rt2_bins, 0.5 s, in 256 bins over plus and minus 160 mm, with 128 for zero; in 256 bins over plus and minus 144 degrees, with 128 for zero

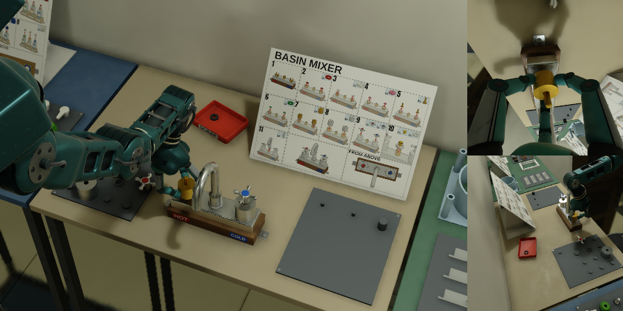R 543 56 91, 16 -23 -96, 91 -35 24, 37, tips 0 -27 152, 22 13 152, -24 14 153. Base. Camera -328 -642 1383, 58 37 -73, 54 -84 0

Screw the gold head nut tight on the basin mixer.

0 130 129 128 128 128 71 216 128 128 128 128 128 128 128 128 128 128 128 128
